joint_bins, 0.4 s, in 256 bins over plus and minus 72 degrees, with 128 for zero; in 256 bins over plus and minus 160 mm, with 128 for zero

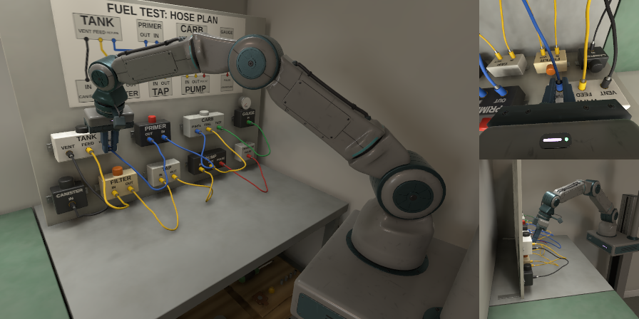R joints -24 50 -2 53 -12 59 38, 751 246 232, 37 -7 -93, 18 98 0, 12. Torso joints 598. Camera 6 610 509, 57 -74 -37, -78 -62 4

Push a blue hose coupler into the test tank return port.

128 127 128 130 128 129 128 1 128
